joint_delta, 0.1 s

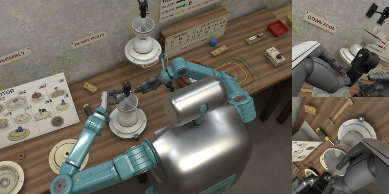R joints 54 26 -48 120 73 -69 162, 407 63 1150, 4 100 3, 15 2 -99, 11, tips 15 29 124, 15 65 125, 6 44 74. L joints 21 73 -26 137 63 -21 89, 410 140 1154, 5 -95 -31, -100 -6 1, 0, tips 16 -36 124, 17 -55 125, 7 -45 63. Torso joints 370. Base. Camera -373 444 2452, 47 -26 -84, -46 -89 1

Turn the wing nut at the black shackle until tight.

R500500500500500500500501t500500500i499501500m500500500 L500498501500498498502500t505472487i506530484m500500500 B500500500
